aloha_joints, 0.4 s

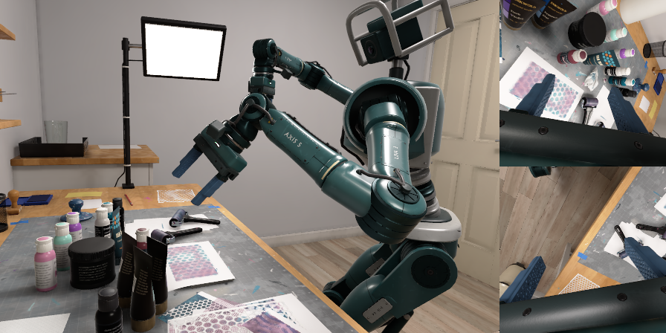R joints 118 4 -90 78 -63 97 -104, 414 50 336, 0 0 -100, 0 100 0, 110. L joints -17 60 36 127 49 -86 -92, 406 485 194, 62 24 -75, 78 -33 53, 74. Torso joints 357. Camera 40 1054 344, 37 -92 -16, -92 -38 4
[-0.290, 1.040, 0.635, 2.223, 0.856, -1.509, -1.608, 0.67, 2.064, 0.076, -1.572, 1.368, -1.093, 1.700, -1.819, 1.00, 0.357]

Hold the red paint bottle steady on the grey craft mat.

[-0.510, 1.010, 0.441, 2.310, 0.298, -1.172, -1.876, 0.61, 2.064, 0.076, -1.572, 1.367, -1.093, 1.701, -1.820, 1.00, 0.357]
